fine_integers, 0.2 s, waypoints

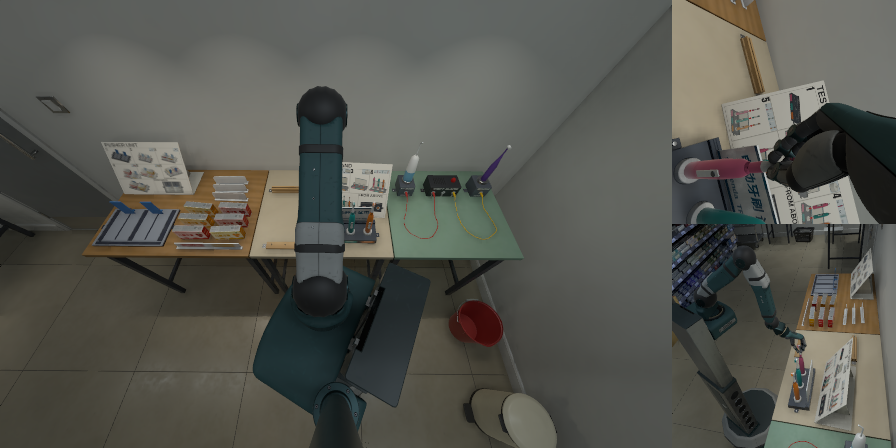R 250 -421 252, -23 -29 -93, 78 -62 0, 0, tips 16 40 124, 24 54 125, 6 54 125. Base. Head -64 57. Camera -29 110 1055, 24 -48 -84, -90 -44 0
25046,-42085,25186,26398,12694,-5096,0,1586,3957,12427,2387,5435,12495,605,5386,12505,0,0,0,-11136,10016

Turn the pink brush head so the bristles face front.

25031,-42113,25246,26398,12678,-5119,659,1486,3310,12426,2390,6142,12550,605,6192,12512,9,0,3,-11132,10015
